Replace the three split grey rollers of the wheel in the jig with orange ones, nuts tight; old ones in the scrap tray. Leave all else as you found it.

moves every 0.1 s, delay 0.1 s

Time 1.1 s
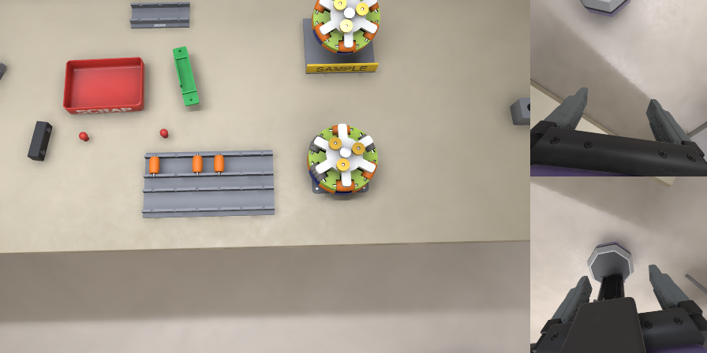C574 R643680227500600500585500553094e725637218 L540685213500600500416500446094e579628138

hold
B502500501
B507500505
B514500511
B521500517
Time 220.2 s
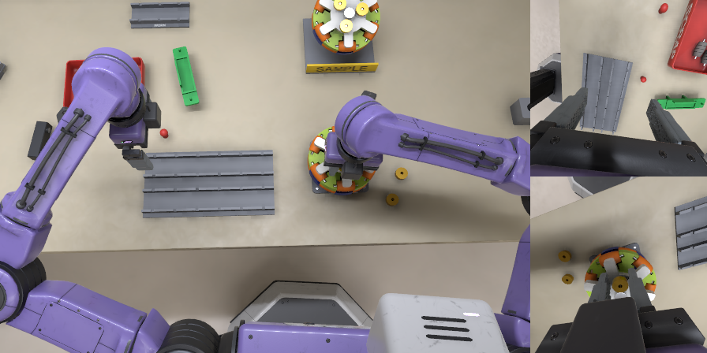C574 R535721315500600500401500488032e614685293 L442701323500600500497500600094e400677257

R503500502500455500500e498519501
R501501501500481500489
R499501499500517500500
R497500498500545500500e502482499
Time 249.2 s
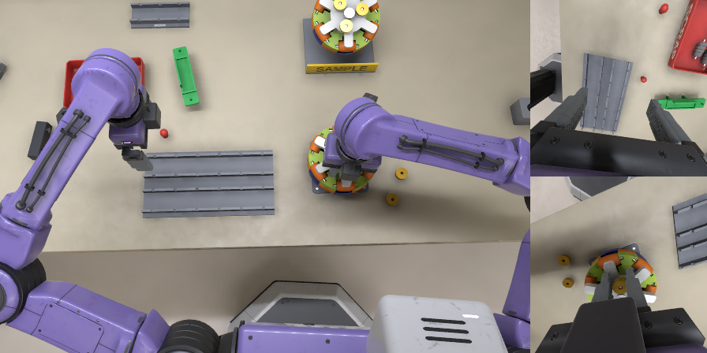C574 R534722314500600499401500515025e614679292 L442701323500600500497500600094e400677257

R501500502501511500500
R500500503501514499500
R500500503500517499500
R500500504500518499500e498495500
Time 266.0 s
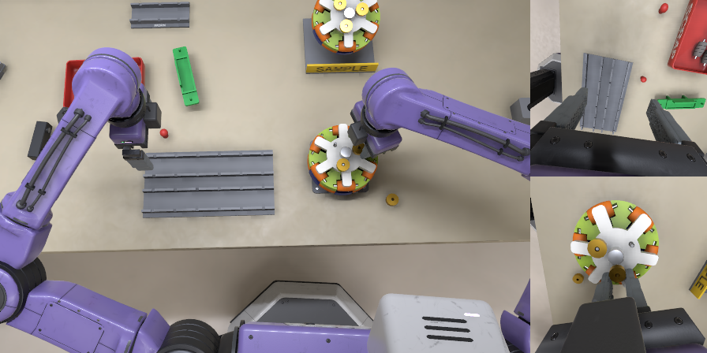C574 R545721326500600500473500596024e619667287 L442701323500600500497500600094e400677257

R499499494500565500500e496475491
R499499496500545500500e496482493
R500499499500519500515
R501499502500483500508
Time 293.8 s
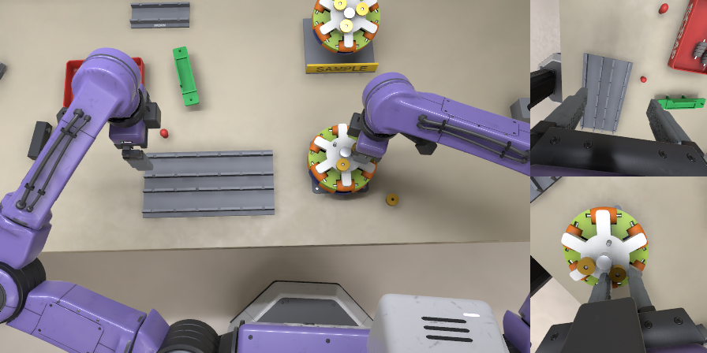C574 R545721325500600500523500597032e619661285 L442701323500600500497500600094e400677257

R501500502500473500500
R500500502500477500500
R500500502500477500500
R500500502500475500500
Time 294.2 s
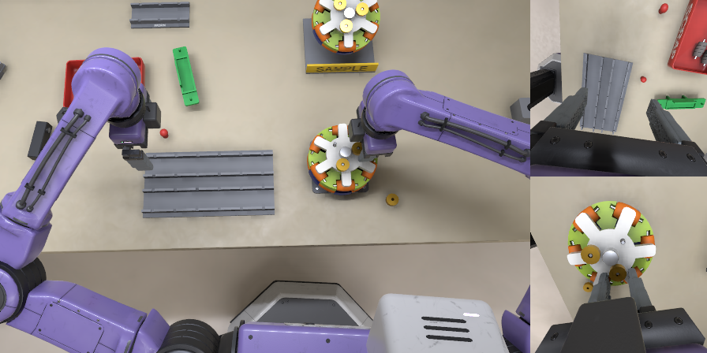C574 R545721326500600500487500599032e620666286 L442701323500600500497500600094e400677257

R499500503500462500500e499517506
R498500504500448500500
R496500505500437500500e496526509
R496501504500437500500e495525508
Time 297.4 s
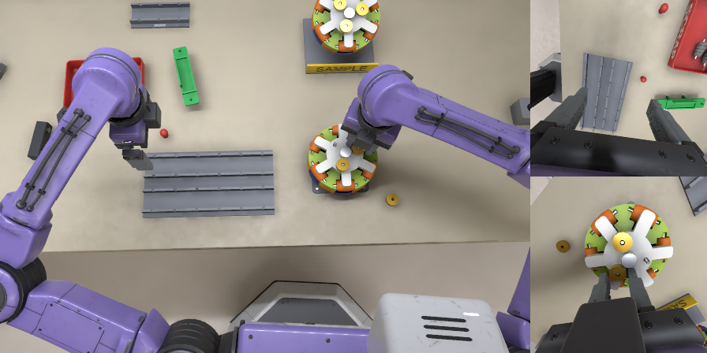C574 R544721328500600500413500549032e618676290 L442701323500600500497500600094e400677257

R504500496500562500500
R504500495500567500500e504476492
R503500494500568500500e502474491
R501500494500568500500e500475491
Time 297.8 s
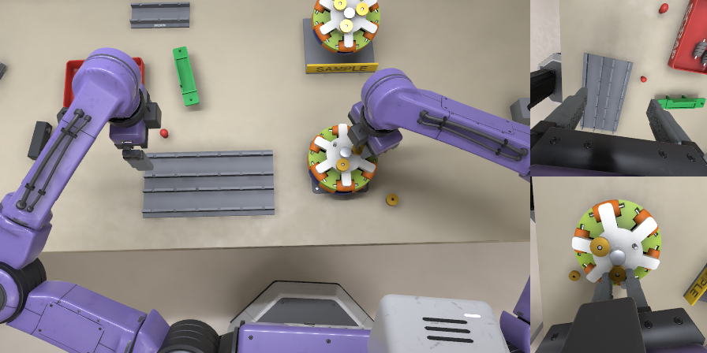C574 R545721326500600500473500596025e619668287 L442701323500600500497500600094e400677257

R500500494500568500500e498474491
R499500494500564500500e496475491
R499500496500545500500
R500500499500521500515
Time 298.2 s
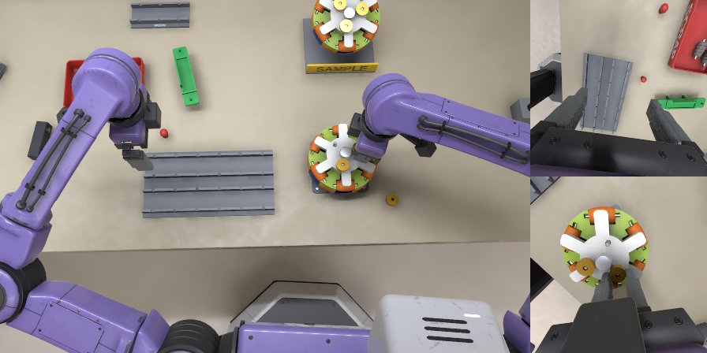C574 R545722324500600500542500591025e619661285 L442701323500600500497500600094e400677257

R500500501500499500507
R501500502500486500500
R501500502500479500500
R501500502500477500500
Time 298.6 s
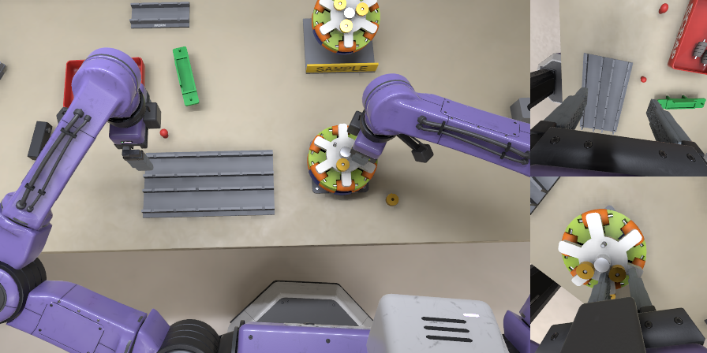C574 R545722325500600500542500591032e618659284 L442701323500600500497500600094e400677257

R501499502500477500500e502511504
R500499502500475500500
R500500503500462500500
R500500505500447500500e501522508
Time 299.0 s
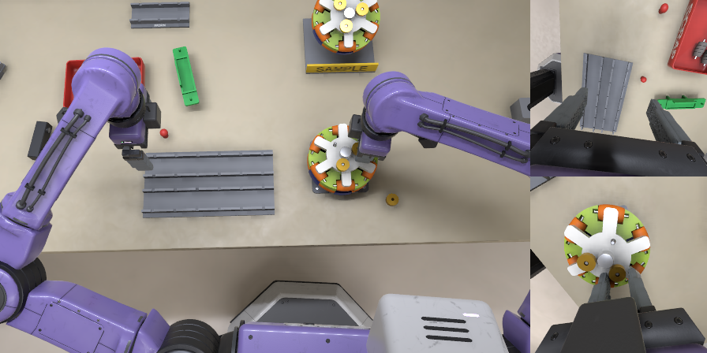C574 R545721326500600500506500600032e619664286 L442701323500600500497500600094e400677257

R499500505500437500500e500526509
R498501506500433500500e499527509
R497501505500432500500e496527509
R496500504500436500500e495524508
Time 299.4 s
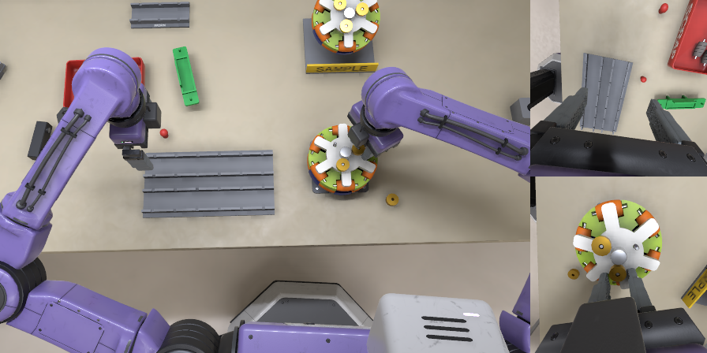C574 R545721327500600500441500581032e619671288 L442701323500600500497500600094e400677257

R497500502500455500500
hold
hold
hold
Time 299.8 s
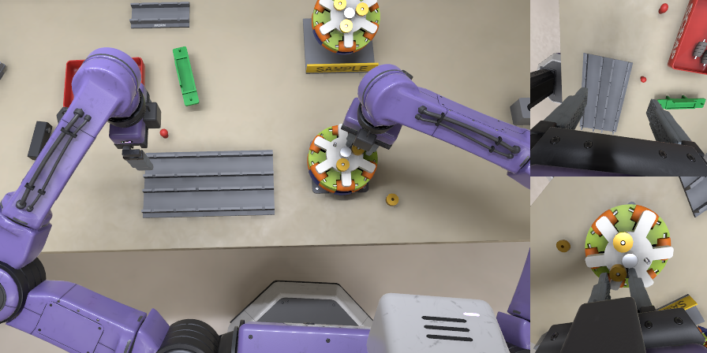C574 R544721328500600500409500542032e618677290 L442701323500600500497500600094e400677257

hold
R501500499500523500489
R503500497500546500500e503483495
R504500496501564500500
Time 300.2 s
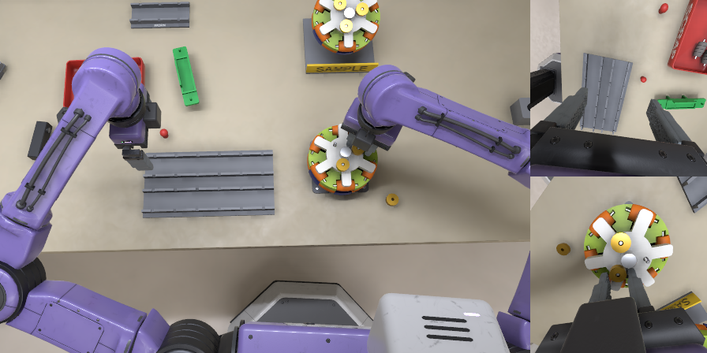C574 R544722328500600500416500555025e618676290 L442701323500600500497500600094e400677257

R504499495500568500500e503476492
R503499494500568500500e501475492
R501499494500568500500e500474491
R500499494500568500500e497473491
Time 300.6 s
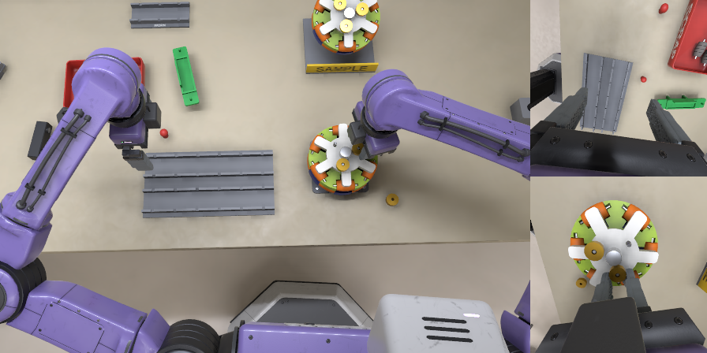C574 R545722326500600500483500599025e619668287 L442701323500600500497500600094e400677257

R499499494500564500500e495474491
R499499496500545500500e496483494
R500499498500519500515
R500499501500486500507
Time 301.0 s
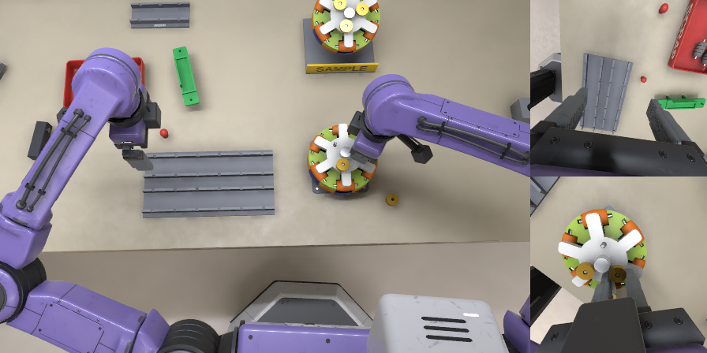C574 R545722324500600500549500587025e618659284 L442701323500600500497500600094e400677257

R500499504500463500500
R500500504500459500500e502515506
R499500503500468500500e501515506
R499500502500476500500
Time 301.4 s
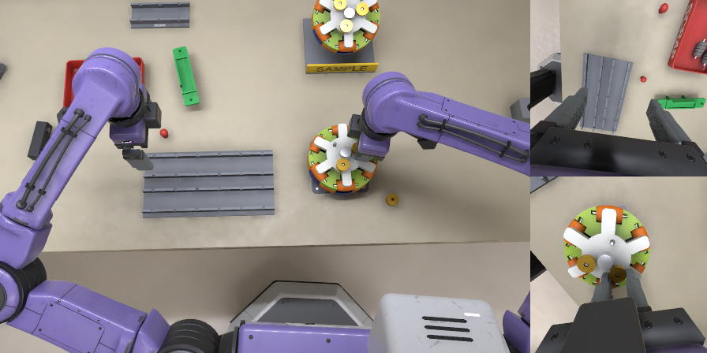C574 R545721325500600500515500599032e619662285 L442701323500600500497500600094e400677257

R499500501500479500500
R500500501500480500500
R500500501500478500500
R499500502500467500500e499514505
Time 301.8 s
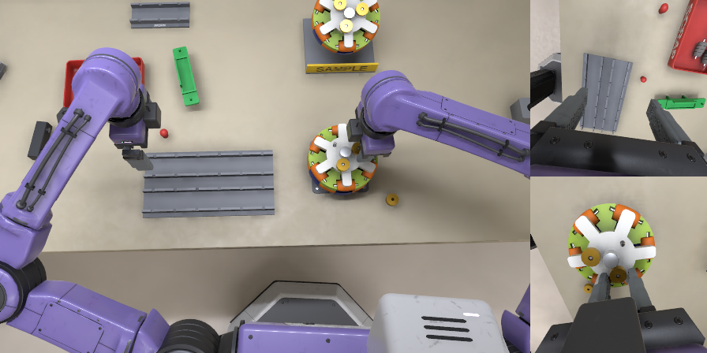C574 R545721326500600500485500599032e619666287 L442701323500600500497500600094e400677257

R497500502500453500500
R497500502500444500500e498524508
R497500502500444500500
R499501502500461500500
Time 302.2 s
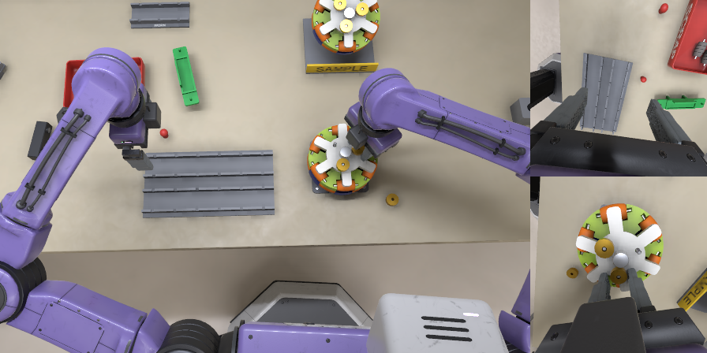C574 R544721327500600500437500578032e619671288 L442701323500600500497500600094e400677257

R500500501501480500500
R500500500
hold
hold
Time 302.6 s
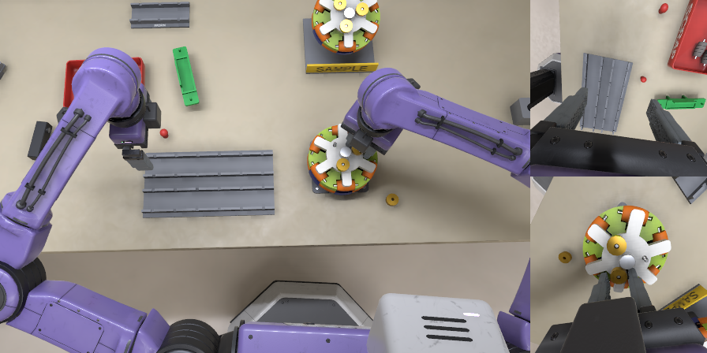C574 R544721327500600500419500559032e619675290 L442701323500600500497500600094e400677257

R500500500500502500485
R500500500500504500500
R501500500500508500500
R501500500500510500500
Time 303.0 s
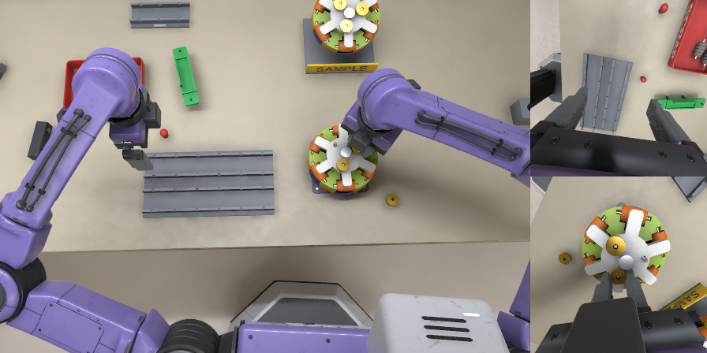C574 R544722327500600501421500561025e619674289 L442701323500600500497500600094e400677257

R501500500500513500500
R501500499500515500500e500496499
R501500499500517500500
R501500499500517500500
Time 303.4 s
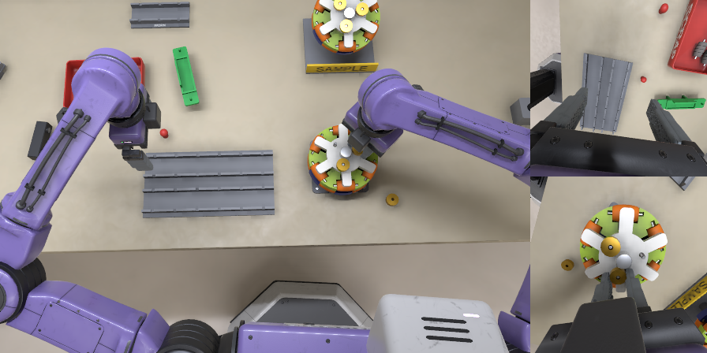C574 R544722327500600501431500573025e619673289 L442701323500600500497500600094e400677257

R501500499500514500500
R500500500500510500500
R500500500500507500500
R500500500500506500500
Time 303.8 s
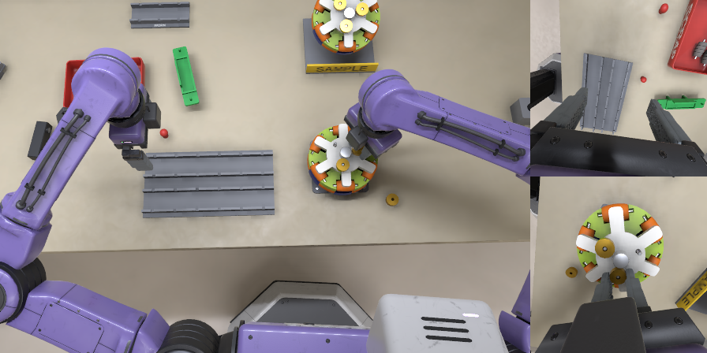C574 R544722327500600500443500582025e619671288 L442701323500600500497500600094e400677257

R500500500500506500500
R500500500500506500500
R500500500500506500500
R500500500500506500500
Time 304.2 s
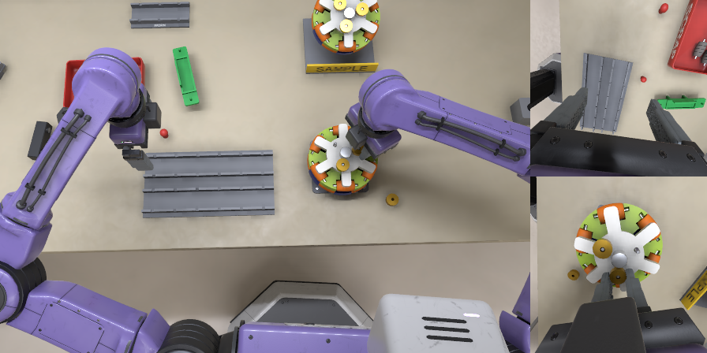C574 R544722326500600500449500586025e619670288 L442701323500600500497500600094e400677257

R500500500500506500500
R500500500500506500500e500500500
R500500500500506500500
R500500500500507500500
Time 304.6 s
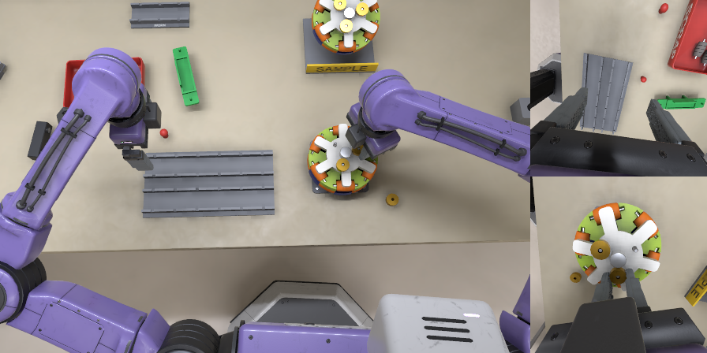C574 R544722326500600500455500589024e619669288 L442701323500600500497500600094e400677257

R500500500500510500500
R500500499500513500504
R500500499500516500500
R500500499500517500500e500496499
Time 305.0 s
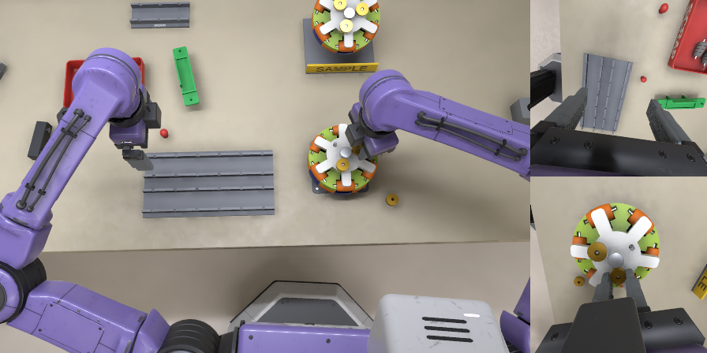C574 R544722326500600500467500595024e619668288 L442701323500600500497500600094e400677257

R500500499500517500500
R500500499500517500500
R500500500500514500500
R500500500500498500500
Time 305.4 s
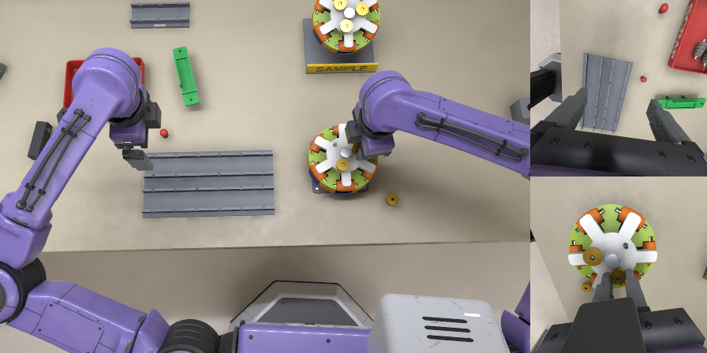C574 R544722326501600500487500599023e619666287 L442701323500600500497500600094e400677257

hold
hold
hold
hold
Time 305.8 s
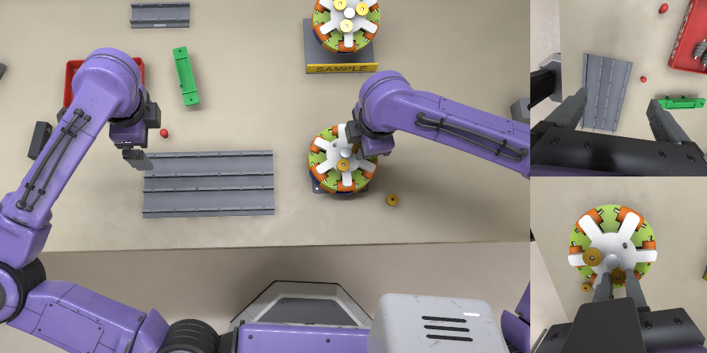C574 R544722326500600500484500599023e618666287 L442701323500600500497500600094e400677257

R500500500500499500515
R500500500500499500509
R500498500
R500489499
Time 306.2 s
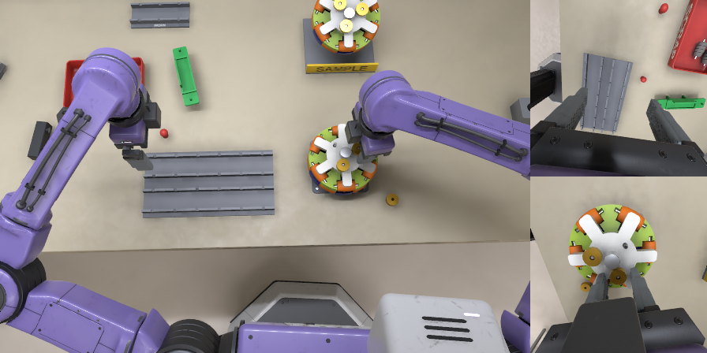C574 R544722326501600500483500599032e618666287 L442701323500600500497500600094e400677257

R502478497
R514476482500503500500e516488487
R528482464500507500506e534490477
R540495449500509500500e548496468
